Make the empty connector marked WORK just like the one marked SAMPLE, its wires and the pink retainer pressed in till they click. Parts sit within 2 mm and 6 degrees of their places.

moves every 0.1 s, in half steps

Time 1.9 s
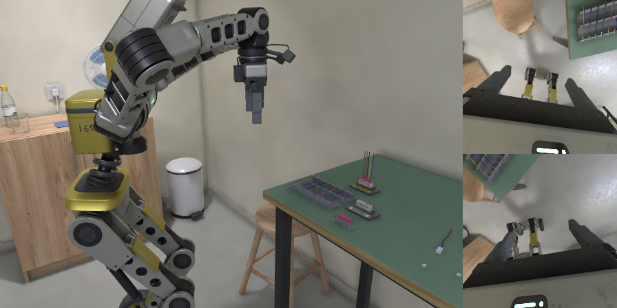C520 R513556470500600500508500400110e462514421 L523569562500600500508500400110e478525617

hold
B500500495
B500500481
R500500498 L500500498 B500500463
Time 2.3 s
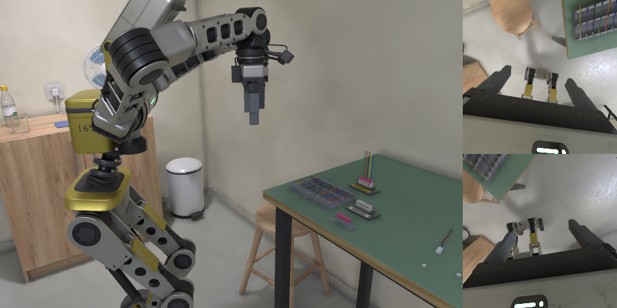C520 R511556466500600500504500400110e459514420 L524569558500600500504500400110e480525616

B500500448
B500500440
R498500498 L500500498 B500500439
B500500445
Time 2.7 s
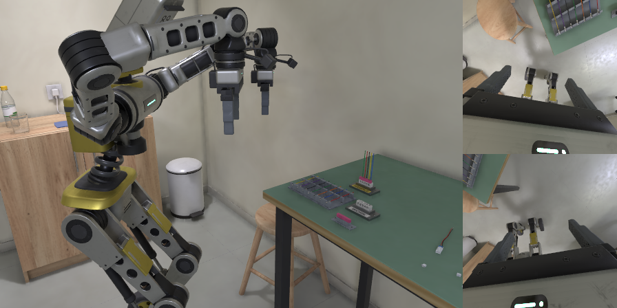C520 R498556449500600500486500401110e440514413 L527569536500600500486500401110e494525602

R500500500 L500500500 B500500456
B500500473
B501500488
R502500504 L500500504 B505500489
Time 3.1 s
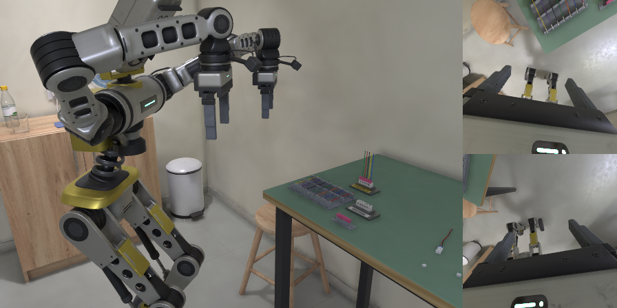C520 R493556443500600500479500402110e429514411 L528569528500600500479500402110e501525594

B512500475
R502500498 L502500498 B520499458
B526499445
R500502496 B530498436
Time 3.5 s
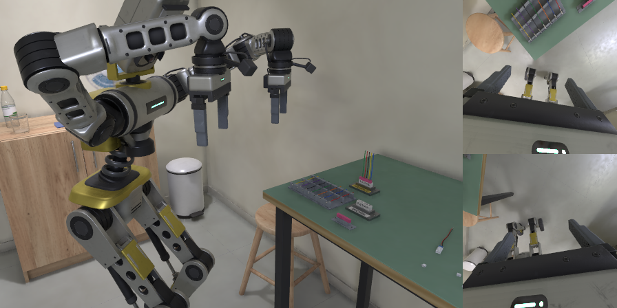C520 R490556430500600500466500406110e424514408 L536569510500600500466500406110e516525582

B532498432
L500500498 B532498432
B530498436
B525499445
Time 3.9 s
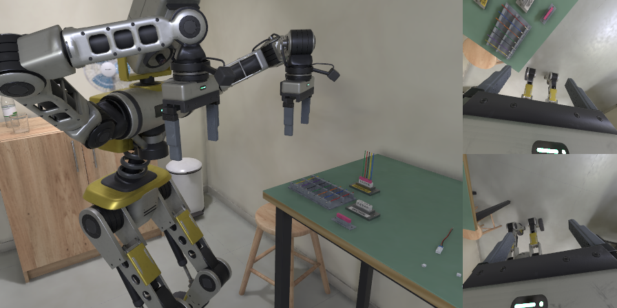C520 R482556412500600500448500415110e412514403 L543569481500600500448500415110e538525555

B519499458
B512499473
R500498502 L500500502
R502498502 L500500504
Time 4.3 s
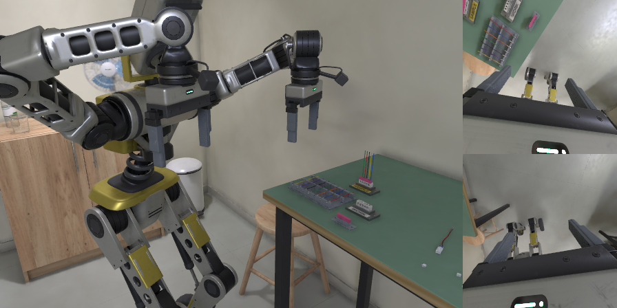C520 R478556406500600500442500418110e407514402 L544569471500600500442500418110e546525542

hold
hold
hold
hold
hold
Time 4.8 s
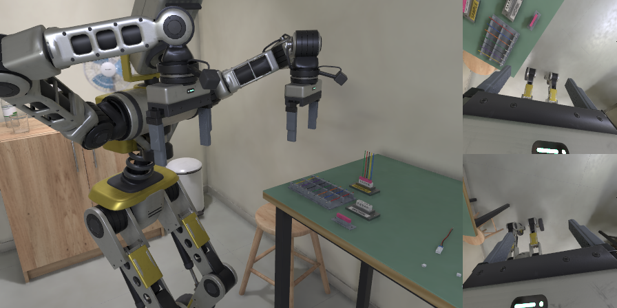C520 R478556407500600500442500418110e407514402 L544569472500600500442500418110e545525543

L507514507501490506492
L516528517501478512482
L522536524500472518500
L525540526500468520489
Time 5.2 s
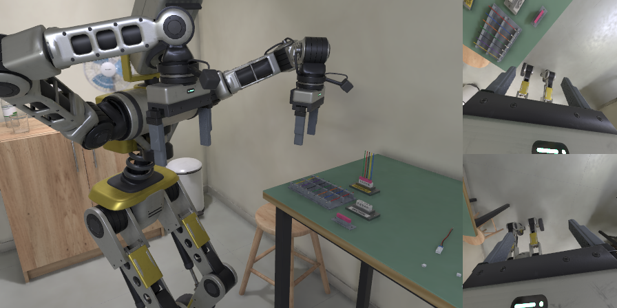C520 R478556407500600500442500418110e407514402 L547574475492600499454496411092e548529547

L525542526502466520500
L525542526502466518489
L525542526500468518500
L525542526500468520490
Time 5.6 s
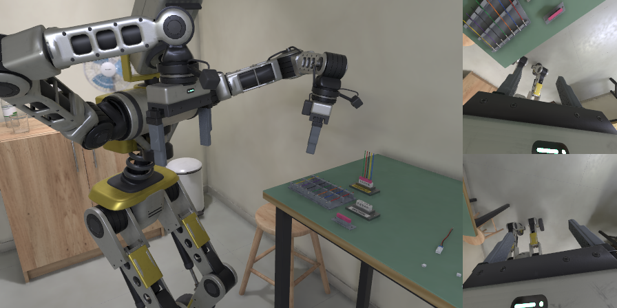C520 R478556407500600500442500418110e407514402 L552583480478597496479491403070e550536553

L525540526502468520500
L524540524502466520489
L524542524500466518500
L527542526500468518490e503524530
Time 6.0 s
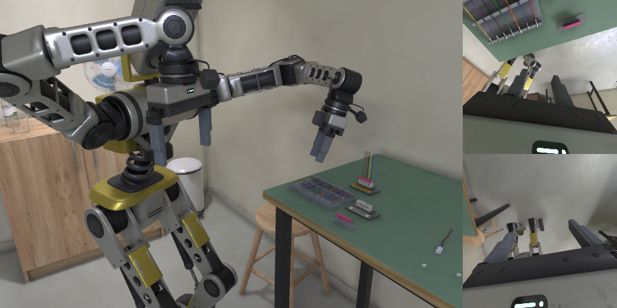C520 R478556407500600500442500418110e407514402 L558592486465593489506490401049e552543560

L527542526502468520500e500520526
L527542526502466520489
L527544526502466520500
L527546526500468518490
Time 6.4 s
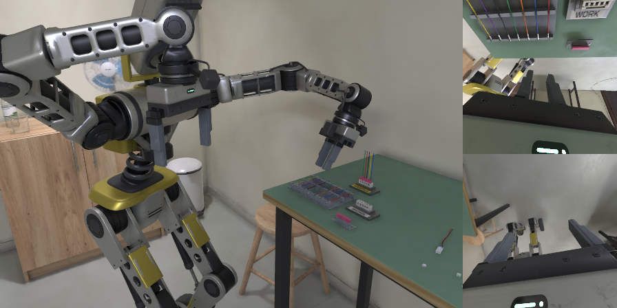C520 R478556407500600500442500418110e407514402 L564601492455587480532494405028e552548565

L529560525500468518500
L531572527502470518500
L526578522501480512500
L517572514501490506500
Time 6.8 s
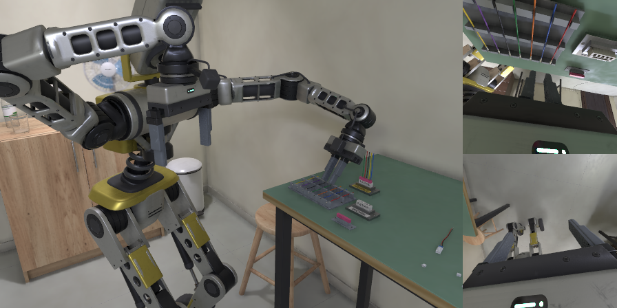C520 R478556407500600500442500418110e407514402 L570616497450581470551500414018e552557568

L509546507500496502500
L504518502500498500497
hold
L500500500
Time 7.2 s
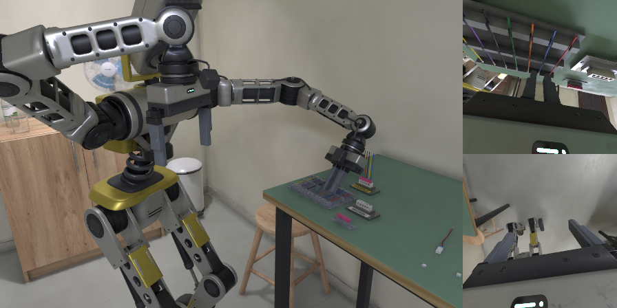C520 R478556407500600500442500418110e407514402 L571623498450581469553500415015e552560567

hold
hold
L500500500
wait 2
L500512500
L500520502500500498500
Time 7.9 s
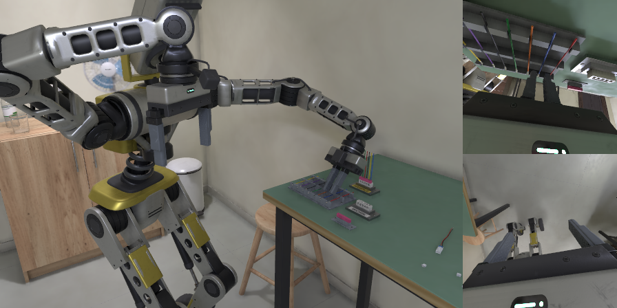C520 R478556407500600500442500418110e408514402 L571624498450581469553500415015e552560567

L500520502
L500514502
L500508500
hold
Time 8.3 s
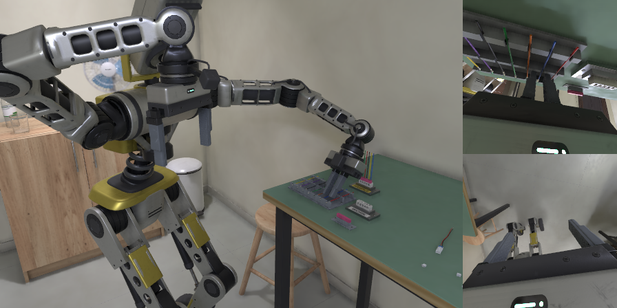C520 R478556407500600500442500418110e408514402 L571627498451581469553500415015e552562567

hold
L500500500500500500485
hold
hold
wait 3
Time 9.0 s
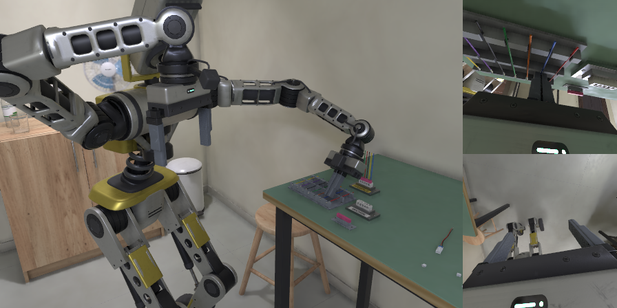C520 R478556407500600500442500418110e407514402 L571627498451581469553500415001e552562567

L502482498497506492500
L504464498494514482500
L506464495494518474500e499470514
L509478491493520472500e499476510
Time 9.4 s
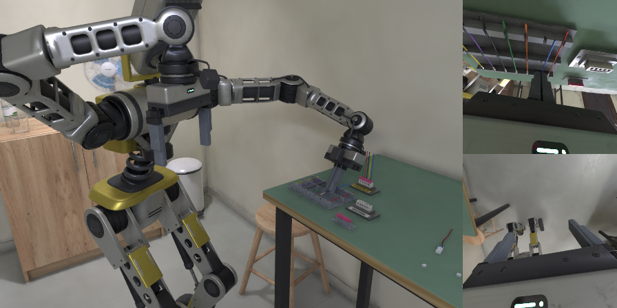C520 R478556407500600500442500418110e407514402 L572621498458586470545491411001e552558570

L513490487493522471500e498482504
L513494489493522471500
L513492489493522471500
L515494489491522471500
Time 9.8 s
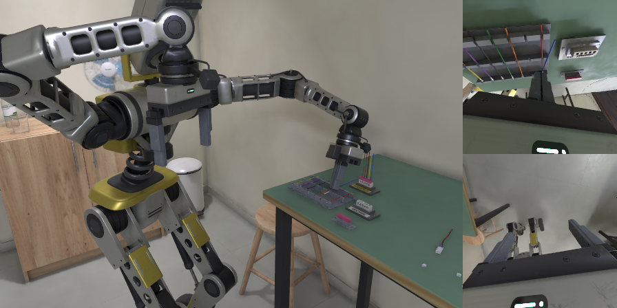C520 R478556407500600500442500418110e407514402 L574619495473592472526479406001e551554571

L515494487491522471500
L513494487493522471500
L513492487493520471500
L515494489493520471500
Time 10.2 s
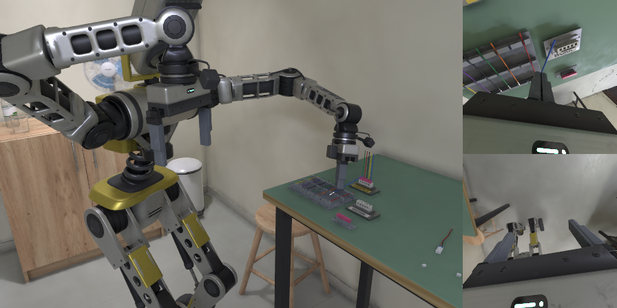C520 R478556407500600500442500418110e407514402 L578618492490595470504470405001e551553572

L515494489491522471500
L515494489491522469500
L515494487493522469500
L513494487493522471500
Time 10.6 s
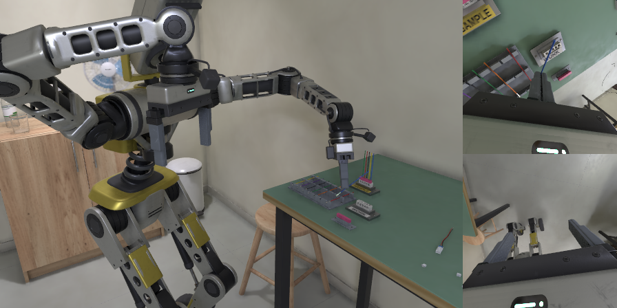C520 R478556407500600500442500418110e407514402 L581617490506593465481467408001e550553575

L515494487493522471500
L515494489493520471500e497492508
L515494489491520471500
L515492487491522471500
